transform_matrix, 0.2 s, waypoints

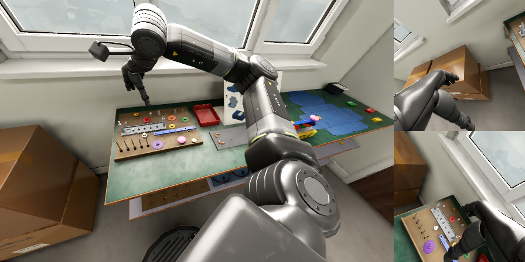R 529 -221 294, 0 0 -100, 100 0 0, 96, tips 15 -12 123, 21 106 124, 4 106 125, -13 107 122, -28 104 102. L 451 243 248, 0 0 -100, -100 0 0, 96, tips 15 12 123, 21 -106 124, 4 -106 125, -13 -107 122, -28 -104 102. Base. Head -46 41. Camera 123 -59 560, 42 -54 -73, -71 -70 10
right matrix: 0.000 1.000 -0.003 0.529 1.000 0.000 -0.002 -0.221 -0.002 -0.003 -1.000 0.294; gripper: 0.096; thumb: 0.015 -0.012 0.123; index: 0.021 0.106 0.124; middle: 0.004 0.106 0.125; ring: -0.013 0.107 0.122; little: -0.028 0.104 0.102
left matrix: 0.000 -1.000 -0.001 0.451 -1.000 0.000 -0.002 0.243 0.002 0.001 -1.000 0.248; gripper: 0.096; thumb: 0.015 0.012 0.123; index: 0.021 -0.106 0.124; middle: 0.004 -0.106 0.125; ring: -0.013 -0.107 0.122; little: -0.028 -0.104 0.102
base: 0.000 0.000 0.000
head: -0.798 0.721

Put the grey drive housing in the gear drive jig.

right matrix: 0.000 1.000 -0.001 0.530 1.000 0.000 0.000 -0.221 0.000 -0.001 -1.000 0.293
left matrix: 0.000 -1.000 -0.001 0.452 -1.000 0.000 0.000 0.243 0.000 0.001 -1.000 0.247
base: 0.008 0.006 0.068
